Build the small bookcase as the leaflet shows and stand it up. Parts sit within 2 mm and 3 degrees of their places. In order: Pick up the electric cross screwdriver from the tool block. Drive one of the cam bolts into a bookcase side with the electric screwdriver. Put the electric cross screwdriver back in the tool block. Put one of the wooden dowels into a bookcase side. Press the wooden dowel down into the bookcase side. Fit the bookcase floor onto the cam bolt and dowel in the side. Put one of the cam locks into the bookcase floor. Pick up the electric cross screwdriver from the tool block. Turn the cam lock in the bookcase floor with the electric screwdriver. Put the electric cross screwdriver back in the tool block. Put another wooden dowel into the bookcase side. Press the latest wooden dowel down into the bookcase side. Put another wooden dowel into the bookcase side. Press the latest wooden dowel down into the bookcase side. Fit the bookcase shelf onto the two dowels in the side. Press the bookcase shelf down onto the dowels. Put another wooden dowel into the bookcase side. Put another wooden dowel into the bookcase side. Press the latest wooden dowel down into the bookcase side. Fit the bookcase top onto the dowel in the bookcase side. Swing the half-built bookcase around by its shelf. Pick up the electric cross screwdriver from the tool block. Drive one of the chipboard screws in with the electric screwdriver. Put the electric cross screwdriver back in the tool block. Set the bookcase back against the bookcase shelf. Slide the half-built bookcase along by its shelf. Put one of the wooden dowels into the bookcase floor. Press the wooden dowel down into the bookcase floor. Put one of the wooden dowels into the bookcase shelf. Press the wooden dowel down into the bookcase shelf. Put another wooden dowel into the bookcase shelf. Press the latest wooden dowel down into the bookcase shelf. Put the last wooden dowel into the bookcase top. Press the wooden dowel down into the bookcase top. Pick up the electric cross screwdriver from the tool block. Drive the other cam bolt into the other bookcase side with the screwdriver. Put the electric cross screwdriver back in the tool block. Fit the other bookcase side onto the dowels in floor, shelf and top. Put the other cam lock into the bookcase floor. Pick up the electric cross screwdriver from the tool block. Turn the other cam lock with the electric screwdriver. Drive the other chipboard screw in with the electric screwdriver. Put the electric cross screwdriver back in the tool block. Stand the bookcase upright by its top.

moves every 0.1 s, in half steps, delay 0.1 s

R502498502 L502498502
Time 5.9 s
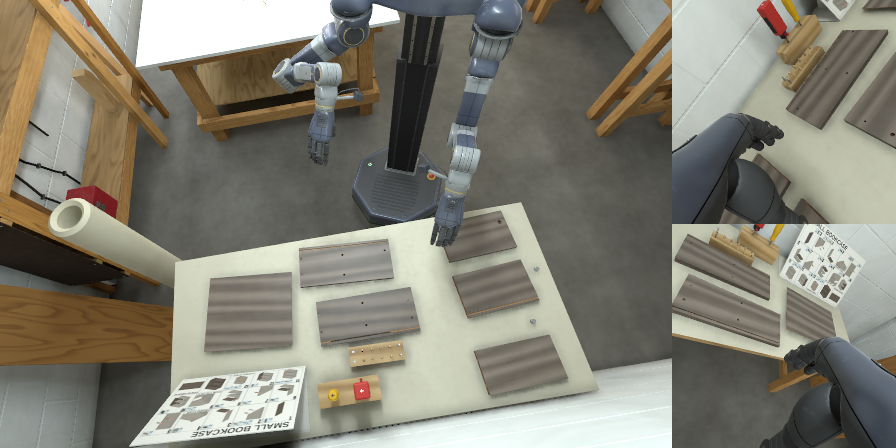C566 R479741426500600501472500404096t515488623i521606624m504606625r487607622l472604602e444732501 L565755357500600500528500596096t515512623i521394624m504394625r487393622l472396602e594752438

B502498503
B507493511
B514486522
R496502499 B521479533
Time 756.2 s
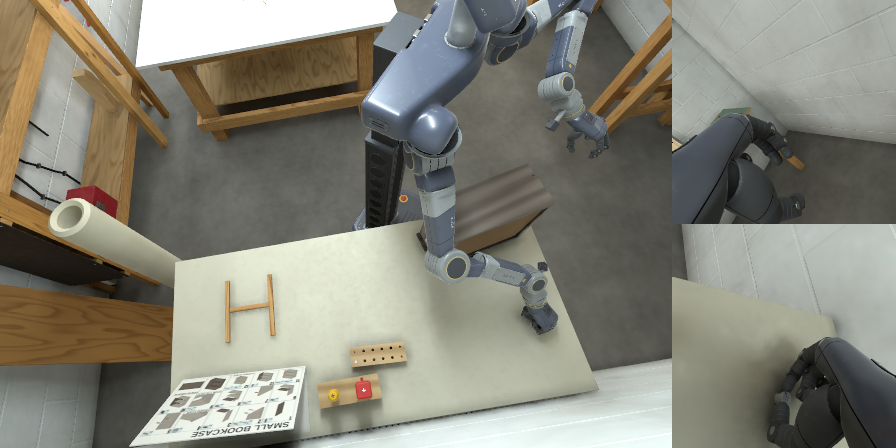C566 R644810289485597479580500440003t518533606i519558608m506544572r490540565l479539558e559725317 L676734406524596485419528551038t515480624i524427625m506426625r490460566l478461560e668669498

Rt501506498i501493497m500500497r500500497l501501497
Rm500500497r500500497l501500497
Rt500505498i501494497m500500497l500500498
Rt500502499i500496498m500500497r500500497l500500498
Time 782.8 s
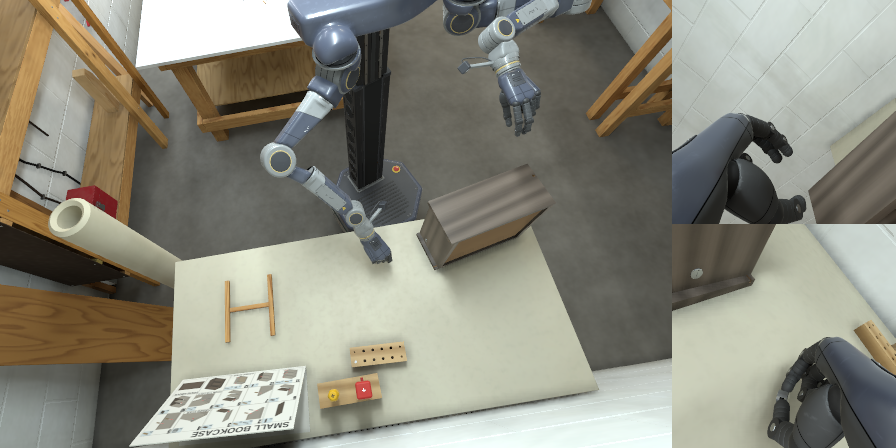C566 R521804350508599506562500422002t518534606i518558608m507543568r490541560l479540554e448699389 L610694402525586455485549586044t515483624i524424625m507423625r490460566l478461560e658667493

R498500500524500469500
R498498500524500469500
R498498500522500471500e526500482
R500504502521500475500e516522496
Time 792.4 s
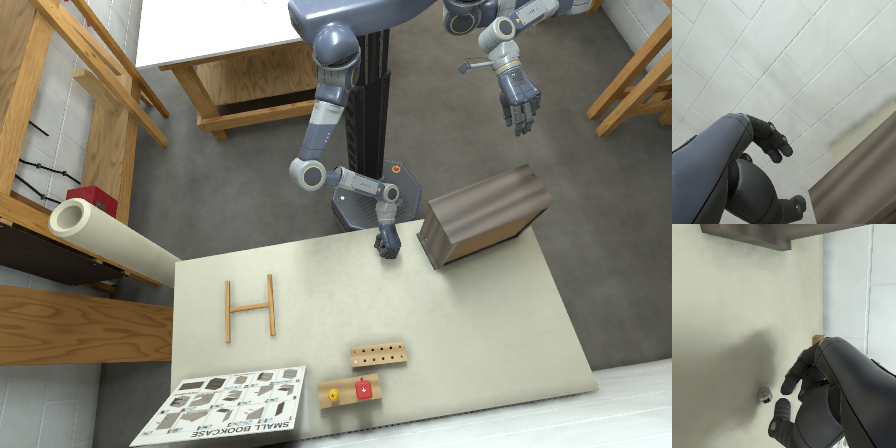C566 R521804349451577458562497422000t518536605i519554607m507543568r490541561l478540555e464719389 L610694402525586455485549586044t515483624i524424625m507423625r490460566l478461560e658667493

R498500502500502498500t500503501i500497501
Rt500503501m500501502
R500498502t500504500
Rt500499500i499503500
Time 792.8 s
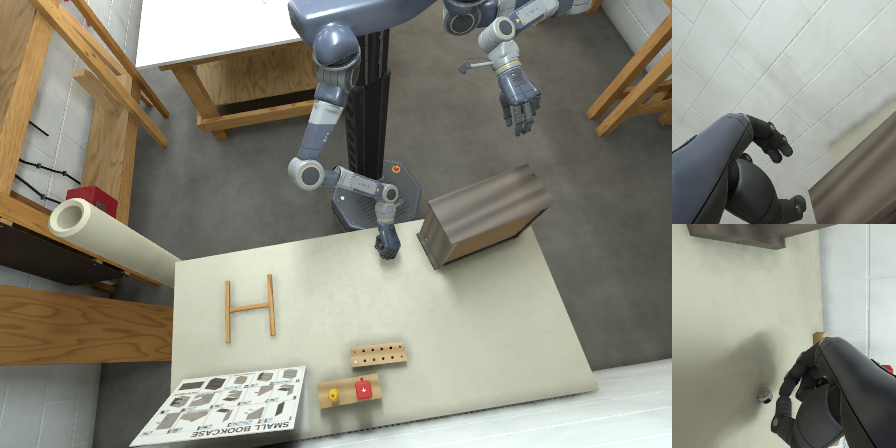C566 R521804350452577459562497421000t517540607i519552608m506543574r490540566l478539560e464719389 L610694402525586455485549586044t515483624i524424625m507423625r490460566l478461560e658667493

R498500502497494506500t501490500i499512500
R499502504494486515500t500487500i498514499
R499504504496488515500
R500504502499494506500
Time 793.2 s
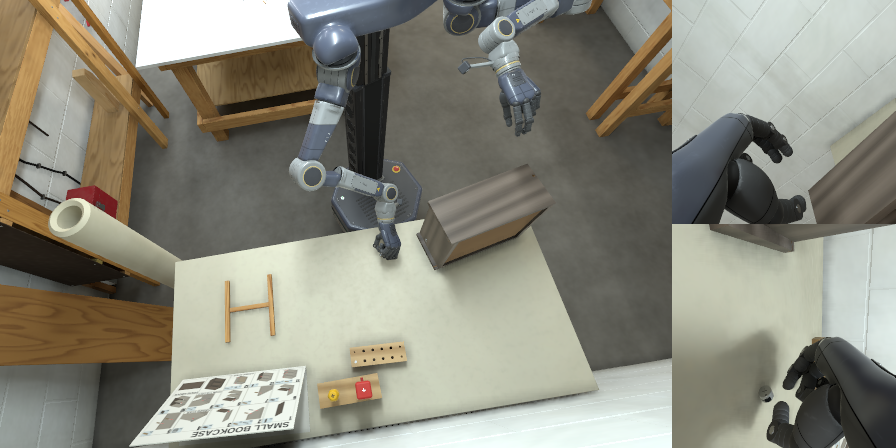C566 R521804350449572454567500426011t517529607i517566608m506544575r490540566l478539560e466719388 L610694402525586455485549586044t515483624i524424625m507423625r490460566l478461560e658667493

R498504502i500501500
R498506502
R498510502
R500512502
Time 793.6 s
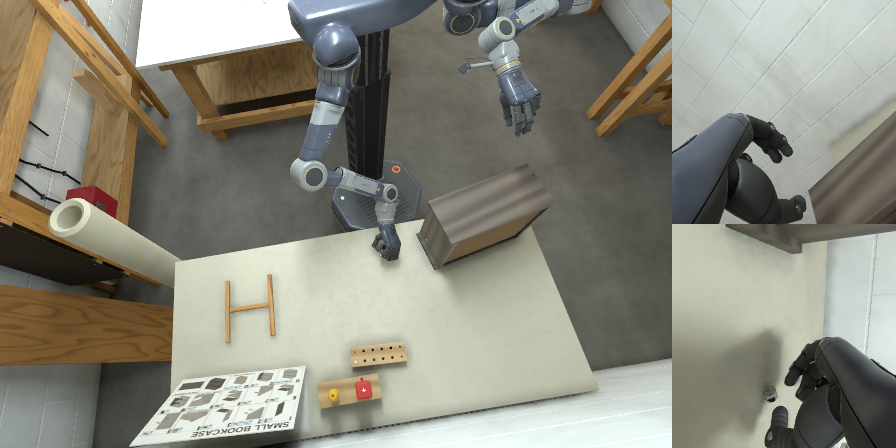C566 R521806350449572453568500426013t517527607i517567608m506544575r490540566l478539560e466720389 L610694402525586455485549586044t515483624i524424625m507423625r490460566l478461560e658667493

R500512502
R498510500
R498510502
R500508502
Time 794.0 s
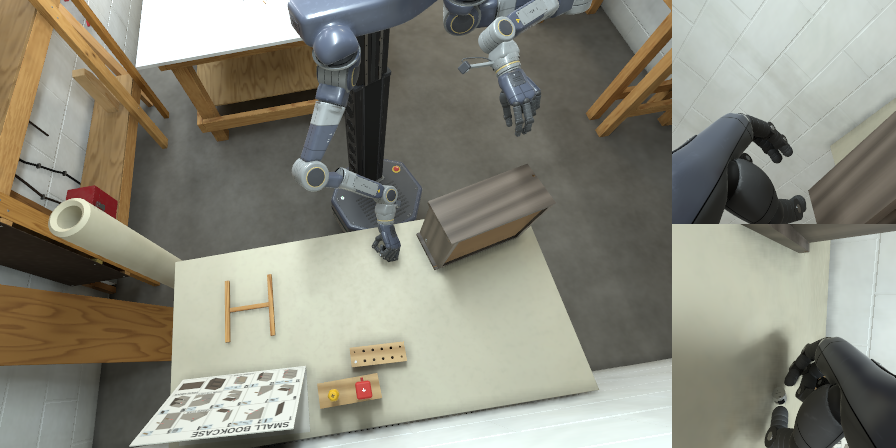C566 R521808350449572453567500426013t517527607i517567608m506544575r490540566l478539560e467721389 L610694402525586455485549586044t515483624i524424625m507423625r490460566l478461560e658667493

R500506502
R500504500
hold
R498502502
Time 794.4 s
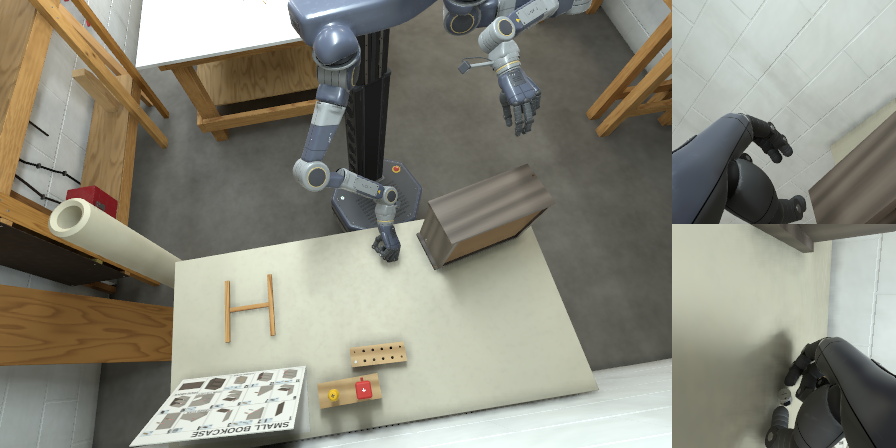C566 R521809350449572453567500426013t517527606i517567607m506544575r490540566l478539560e468722390 L610694402525586455485549586044t515483624i524424625m507423625r490460566l478461560e658667493

Rt501500500
hold
Rt501502500i500499500
Rt501505500i500495500
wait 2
Ri501495500
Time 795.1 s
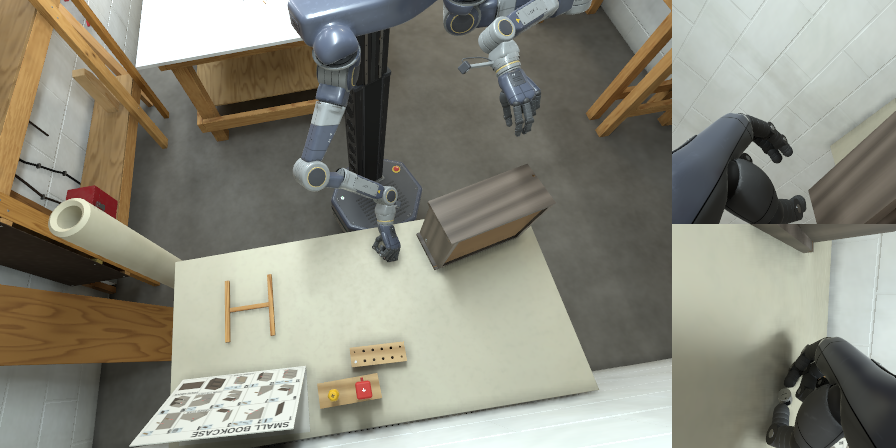C566 R521809350449572453567500426008t517531606i518564608m506544575r490540566l478539560e468722390 L610694402525586455485549586044t515483624i524424625m507423625r490460566l478461560e658667493

hold
Rt500502500i500495500
R498502502t500503500i500495500
hold
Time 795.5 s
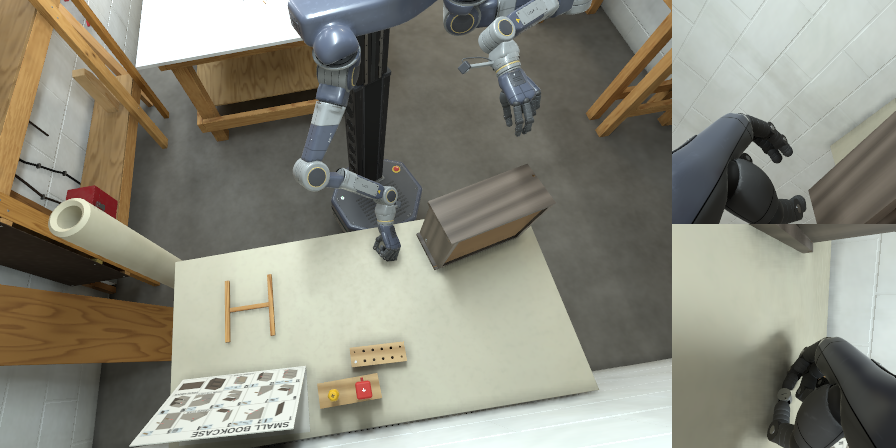C566 R521809350449572453567500426004t517533606i518560608m506544575r490540566l478539560e468722390 L610694402525586455485549586044t515483624i524424625m507423625r490460566l478461560e658667493

Rt500500499i500499499m500500499
Rt501502498i501497498m500500497r500501498l501500498
Rt501504497i501495497r500500497
Rm500500497l501500497
Rt501505498i501494498m500500497r500500497
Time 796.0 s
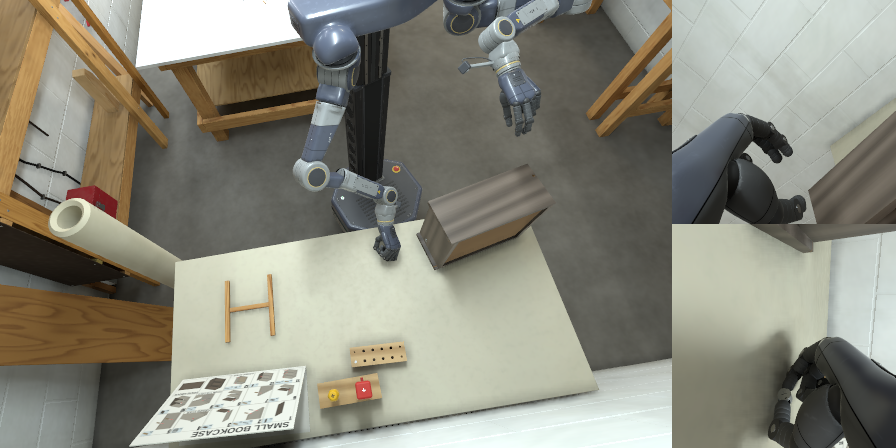C566 R521809350449572453567500426003t517534605i518559607m506544572r490540564l479539558e468722390 L610694402525586455485549586044t515483624i524424625m507423625r490460566l478461560e658667493

Rm500500497r500500497l501500497
Rm500500497r500500497
Rm500500497r500500497l500500498
Rm500500497r500500497l500500498
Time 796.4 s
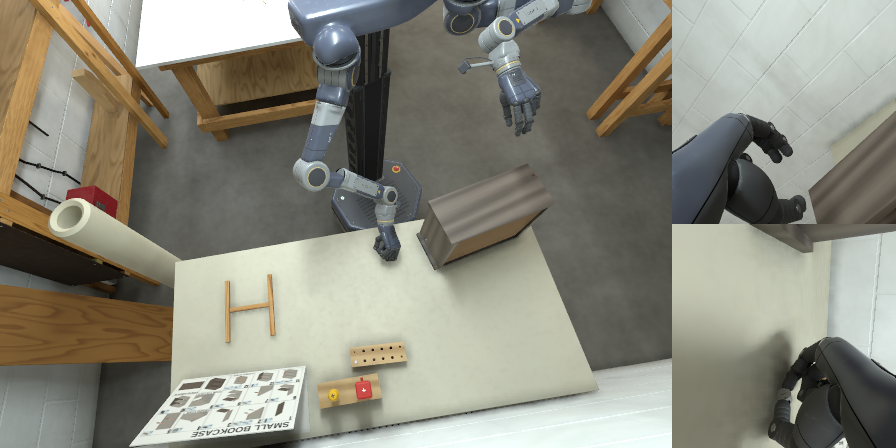C566 R521809350449572453567500426003t517534606i518559607m506544568r491540560l480539555e468722390 L610694402525586455485549586044t515483624i524424625m507423625r490460566l478461560e658667493

R498500502
R498496502m500500497r499501498l500501498
R498490502
R498486500t500504498i500495498m500501498
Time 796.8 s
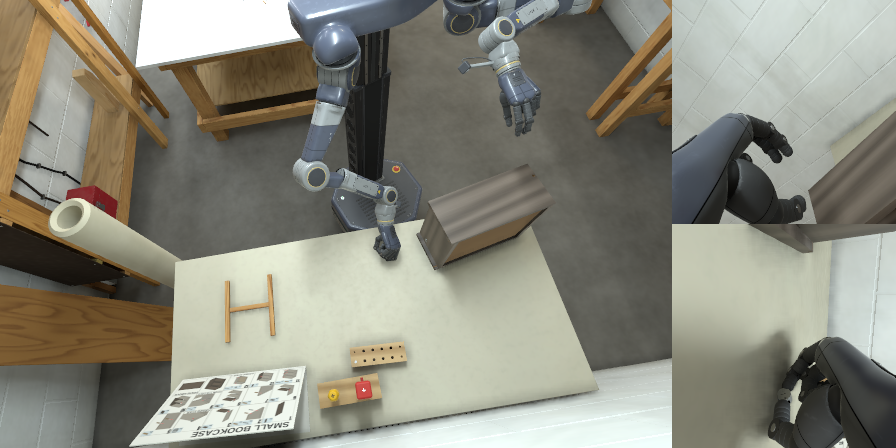C566 R521809350449572453568500426003t518534606i519559607m506544565r490540558l479540552e467721390 L610695402525586455485549586044t515483624i524424625m507423625r490460566l478461560e658667493

R498484500t500502499i500498499r500502499l500501499
R498482502m500501501r500502500l500501500
R498486502m500500502r500501501l500500501
Rm500500503r500500502
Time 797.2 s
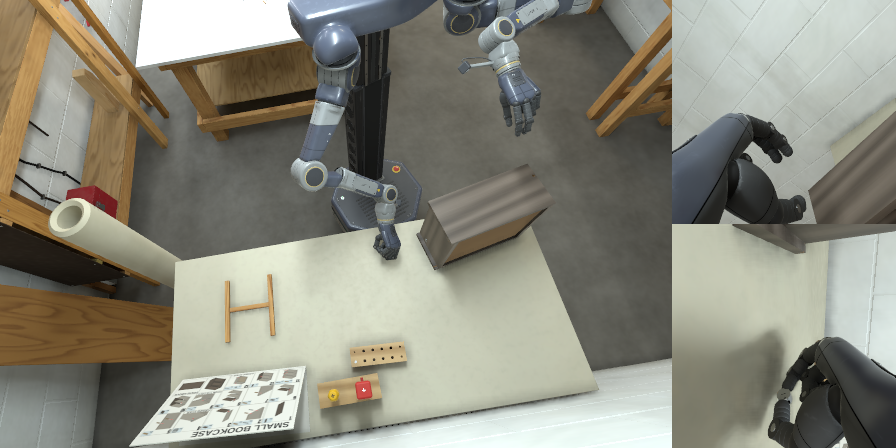C566 R521805350449572453568500426003t518534606i518559607m506545564r490542557l478541552e466720389 L610694402525586455485549586044t515483624i524424625m507423625r490460566l478461560e658667493

hold
R500498502
hold
R500494502501504494500
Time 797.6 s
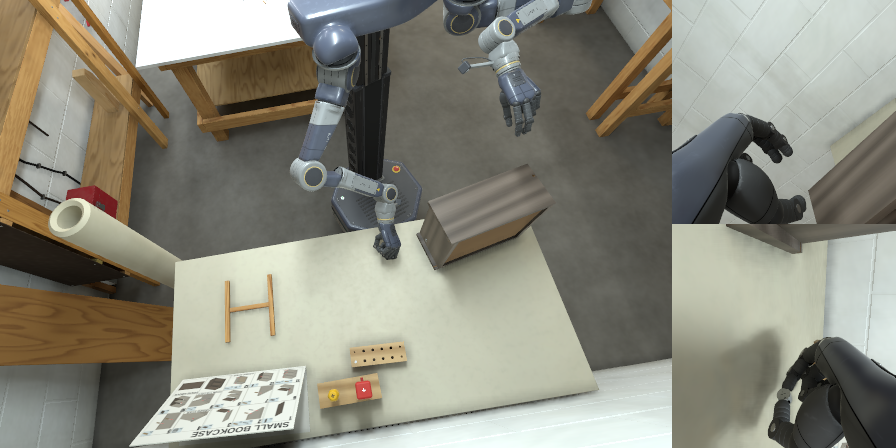C566 R521805350449572453567500426003t518534606i518559607m506545566r490542559l478541553e466720389 L610694402525586455485549586044t515483624i524424625m507423625r490460566l478461560e658667493

R500490500504508485500e488492500
R498484498507512479500
R498480498508516473500
R498478500510518468500
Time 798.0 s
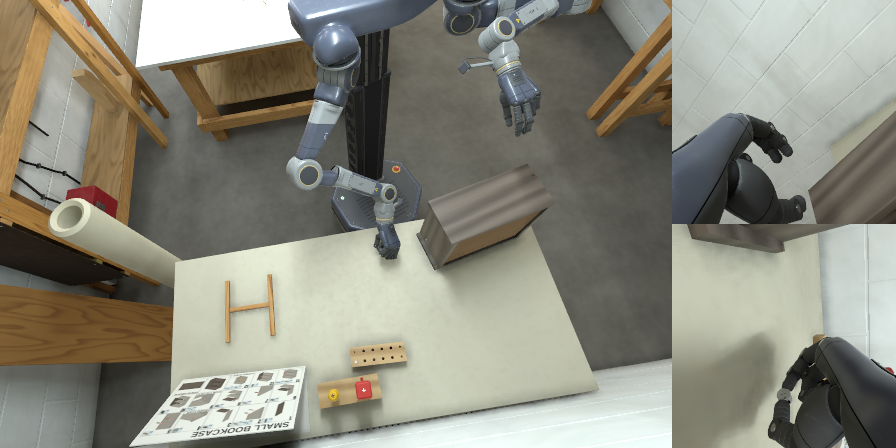C566 R521803350457581461560494420003t518534606i518559607m506545566r490542559l478541553e461718390 L610694402525586455485549586044t515483624i524424625m507423625r490460566l478461560e658667493

R496478501510516468500
R496478501510516470500
R498478500510518470500
R498480500510518470500e470494518
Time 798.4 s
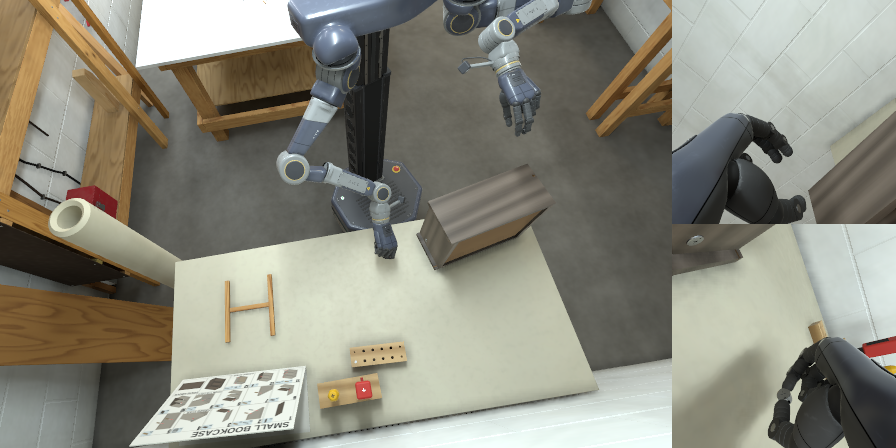C566 R521798350473592473547488413003t518534606i518559607m506545566r490542559l478541553e453717395 L610694402525586455485549586044t515483624i524424625m507423625r490460566l478461560e658667493

R498480500508516469500e470494520
R498484500508516469500
R500490502510518470500
R501498504510518470500
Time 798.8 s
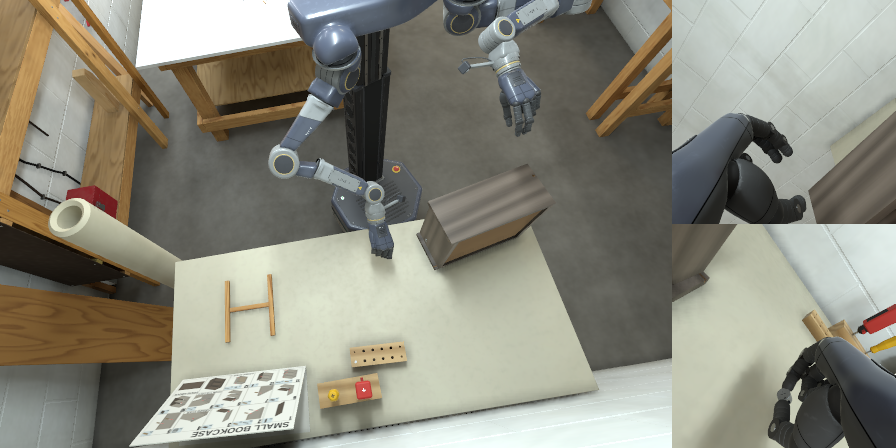C566 R522796350492598482532485406003t518534606i518559607m506545566r490542559l478541553e446717401 L610694402525586455485549586044t515483624i524424625m507423625r490460566l478461560e658667493

R500506502510516468500
R498514502510516468500
R496516501510518470500
R496518501510518470500
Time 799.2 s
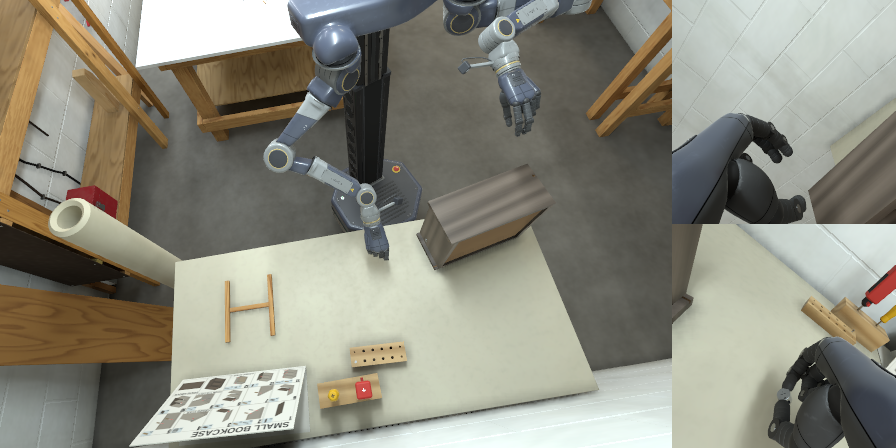C566 R522798351513598489516487402003t518534606i518559607m506545566r490542559l478541553e443722409 L610694402525586455485549586044t515483624i524424625m507423625r490460566l478461560e658667493

R496518503510516468500e493518535
R496516503510516468500
R496516503510516470500
R496518501508518471500
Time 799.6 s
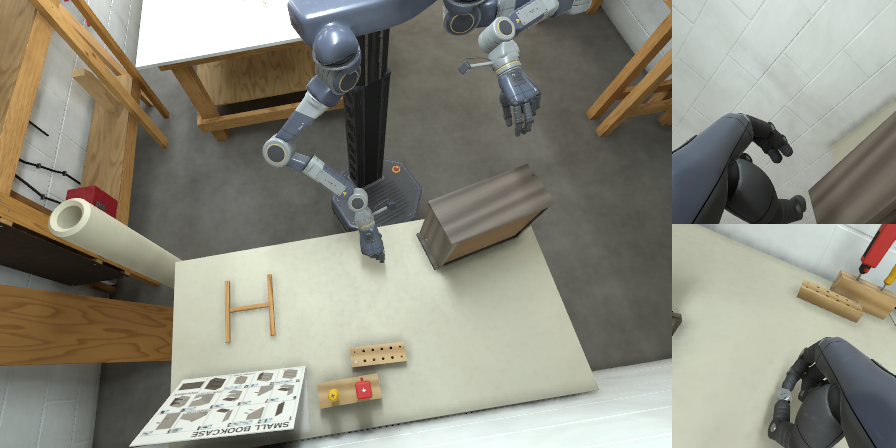C566 R523802351535593493501492400003t518534606i518559607m506545566r490542559l478541553e442726417 L610694402525586455485549586044t515483624i524424625m507423625r490460566l478461560e658667493

R496518501508516471500
R498516502507514477500
R498514502506510483500
R498514502505506489500
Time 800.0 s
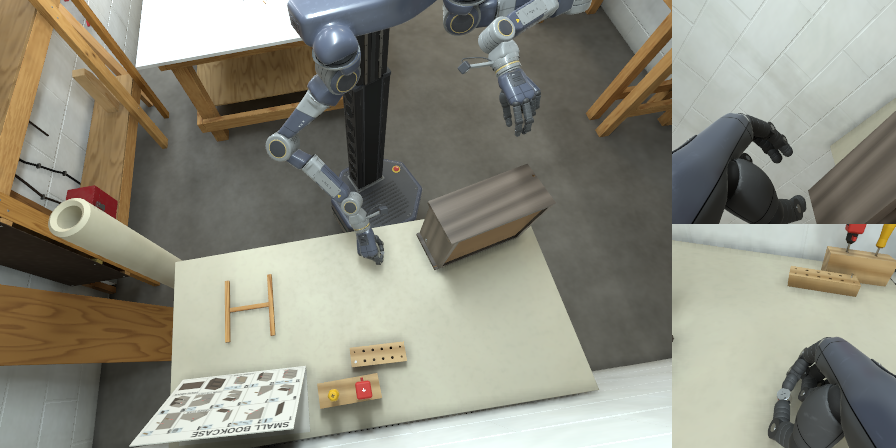C566 R523806351551586494490499401003t518534606i518559607m506545566r490542559l478541553e443731425 L610694402525586455485549586044t515483624i524424625m507423625r490460566l478461560e658667493

R498514502
R500516502
R500516502
R500510502
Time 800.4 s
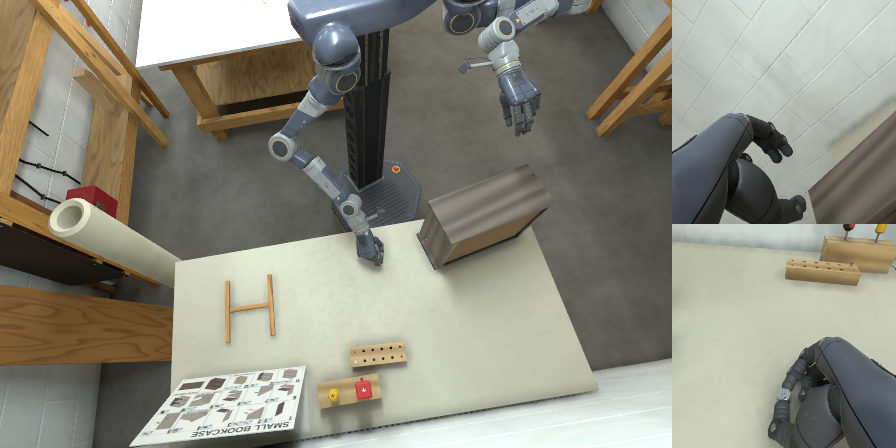C566 R523809351552585494488500401003t518534606i518559607m506545566r490542559l478541553e445733426 L610694402525586455485549586044t515483624i524424625m507423625r490460566l478461560e658667493

R498502502
R498500502
hold
Rt500501499l501500501
Rt500501500i500499500l500500501
Rt500499500i500501500l500500499
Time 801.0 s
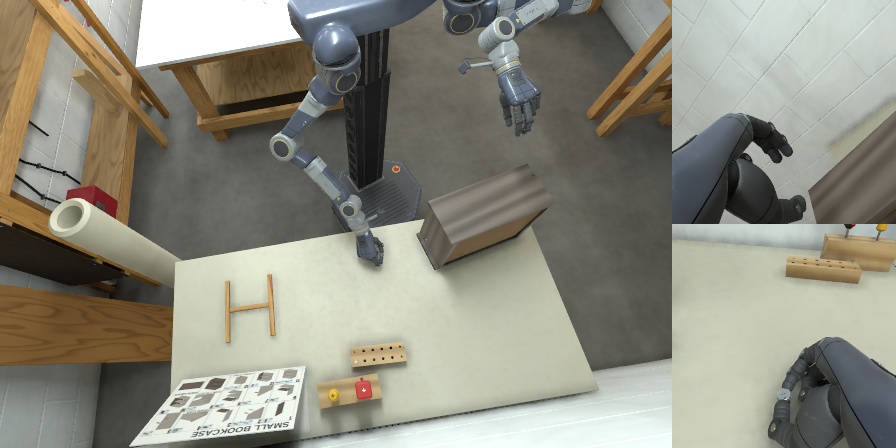C566 R523810351552585494488500401003t518534606i518559608m506545566r490542559l479541553e445733427 L610694402525586455485549586044t515483624i524424625m507423625r490460566l478461560e658667493

Rt500498500i500502500l500500499
Rt500497500i500503500
Rt500496501i499504500
Rt500496500i499505500m500499503r500500502l500500502
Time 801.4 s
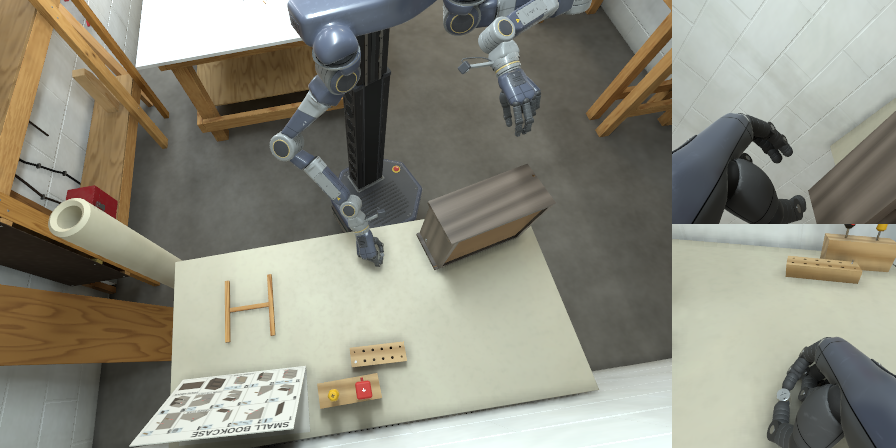C566 R523810351552585494488500401007t518531606i518562608m506545566r490542559l478541553e445733427 L610694402525586455485549586044t515483624i524424625m507423625r490460566l478461560e658667493

Rm500499505l501498503
Rm500499505l501498503
Ri500501500m500500504r500500502l501498503
Rm500500503l500500502
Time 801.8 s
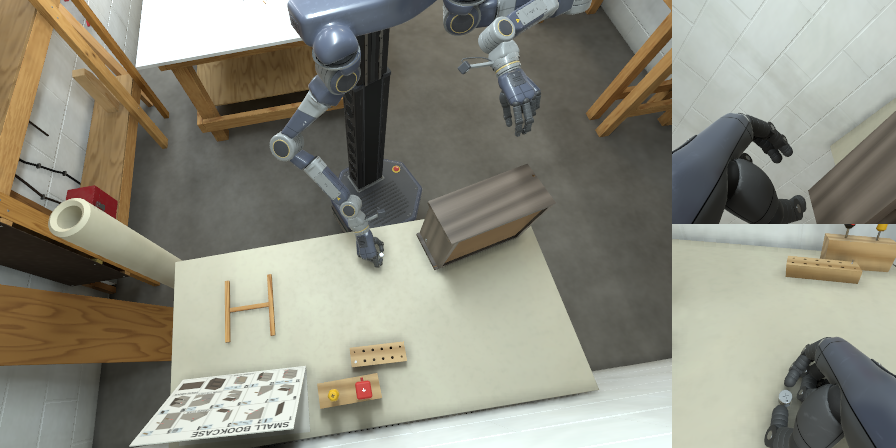C566 R523810351552585494488500401012t518528606i517566608m506543572r490542561l479538556e445733427 L610694402525586455485549586044t515483624i524424625m507423625r490460566l478461560e658667493

Rr500500502l500500502
Rr500500502
Rl500500502
Rr500500502
R498496500500500498500r500499501
R498492500r500499501
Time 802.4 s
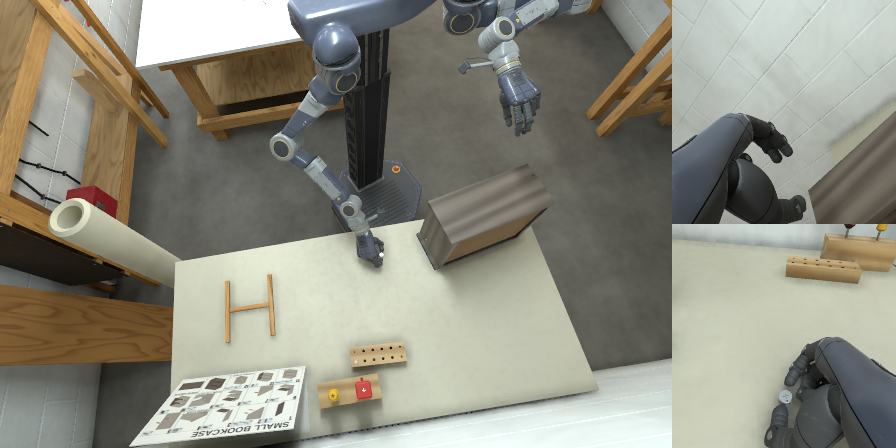C566 R523810351552585494488500401013t518528606i517567608m506543574r490542565l478538559e445733427 L610694402525586455485549586044t515483624i524424625m507423625r490460566l478461560e658667493

R498486500
R498482502r500499501
R498476502
R500474502
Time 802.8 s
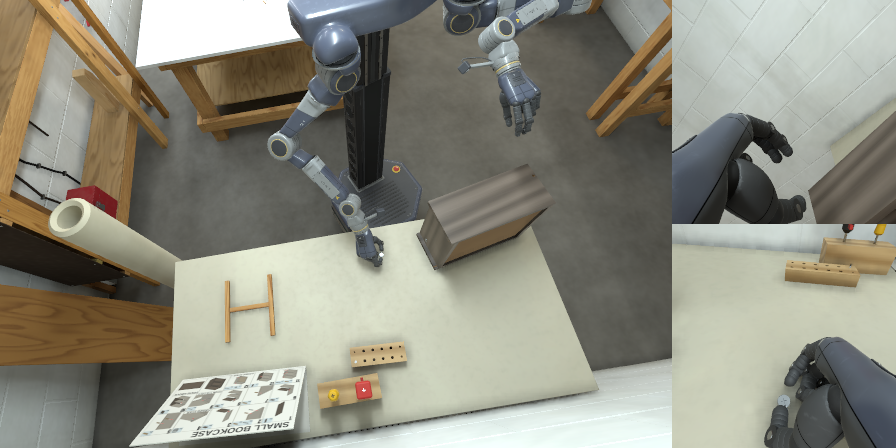C566 R523806351553585494488500401013t518528606i517567608m506543574r490540566l478538559e443731426 L610694402525586455485549586044t515483624i524424625m507423625r490460566l478461560e658667493

R500480500496494503500
R500490500495486507500e488478473
R502494502492478513500e489472461
R502496500490474515500
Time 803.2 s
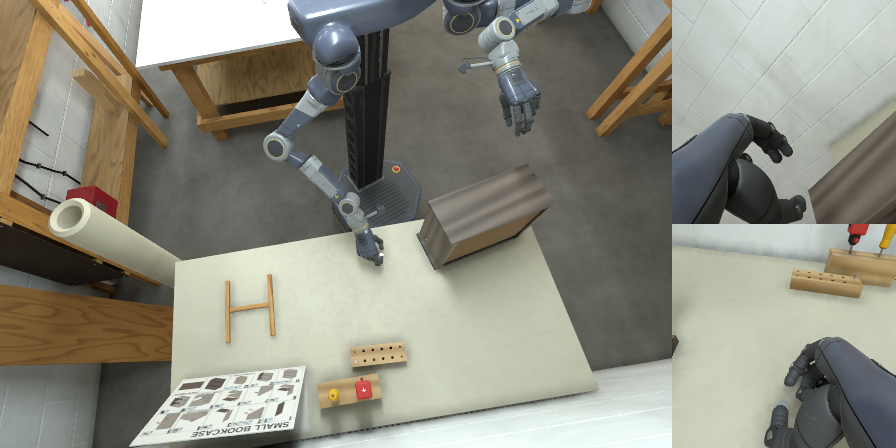C566 R523803351548587495498496400013t518528606i517567608m506543574r490540566l478538559e440727421 L610694402525586455485549586044t515483624i524424625m507423625r490460566l478461560e658667493

R500496500490472515500
R500496500490472517500
R500496502488472518500
R502494502488470518500
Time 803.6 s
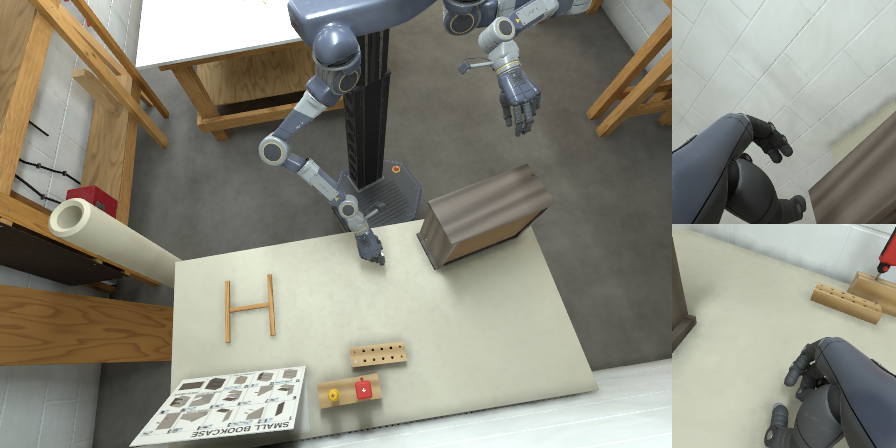C566 R522803351537593498520489403013t518528606i517567608m506543574r490540566l478538559e439720413 L610694402525586455485549586044t515483624i524424625m507423625r490460566l478461560e658667493

R502496502488470518500
R502496500490472517500
R500496500490472517500
R500496502488472518500
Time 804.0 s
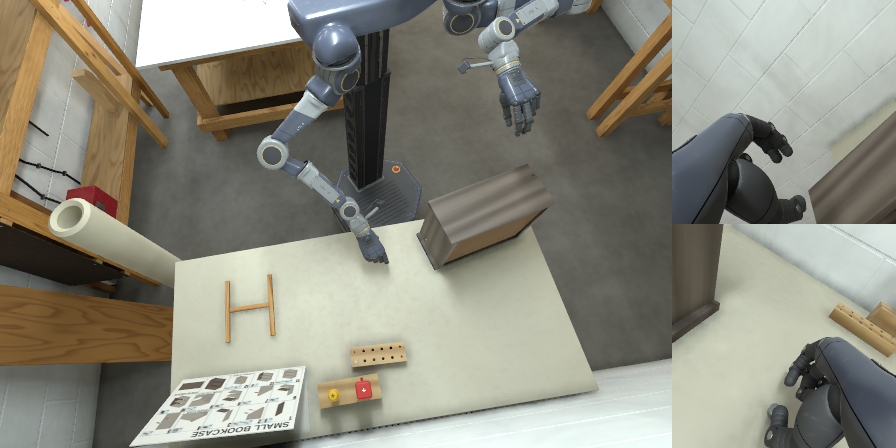C566 R522802350525597497543486411013t518528606i517567608m506543574r490540566l478538559e440713404 L610694402525586455485549586044t515483624i524424625m507423625r490460566l478461560e658667493

R503496504488472518500
R502494502490472517500
R502496502490470517500
R502498502490470515500
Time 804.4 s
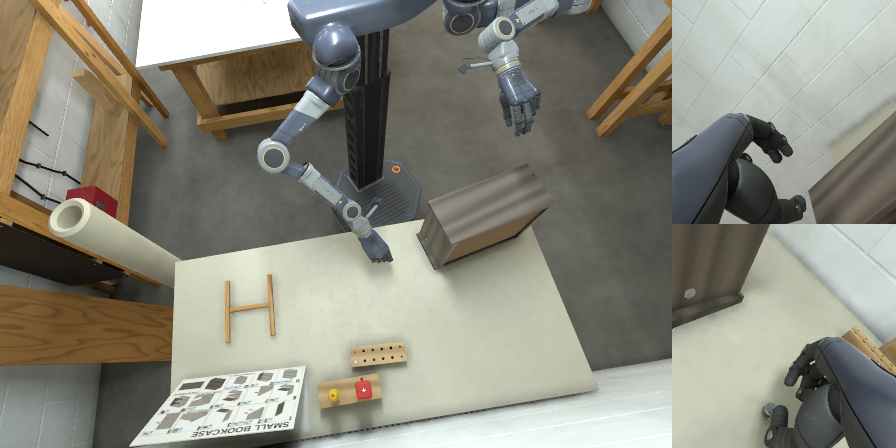C566 R522802350513599493563487424013t518528606i517567608m506543574r490540566l478538559e442706397 L610694402525586455485549586044t515483624i524424625m507423625r490460566l478461560e658667493

R500498502490472515500
R501496504488472518500
R501496504488472518500
R501496504490472517500
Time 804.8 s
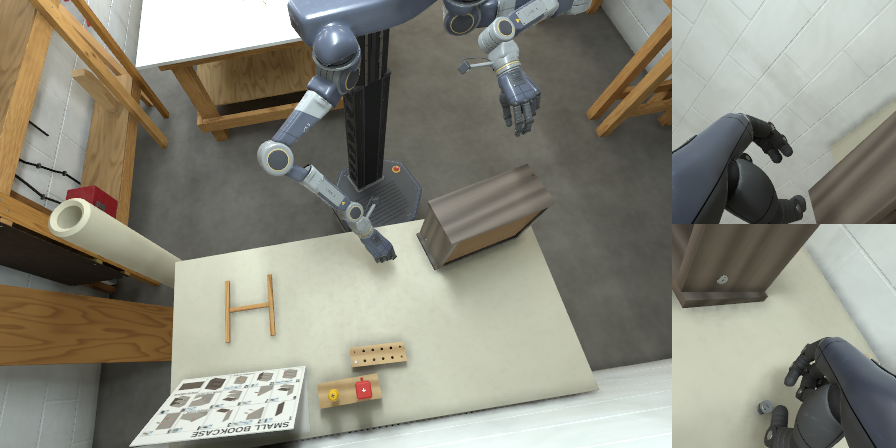C566 R522801350502599487580490440013t518528606i517567608m506543574r490540566l478538559e446700390 L610694402525586455485549586044t515483624i524424625m507423625r490460566l478461560e658667493

R500496502490472517500
R502498502490472517500
R502498502490474515500
R500498502491480511500
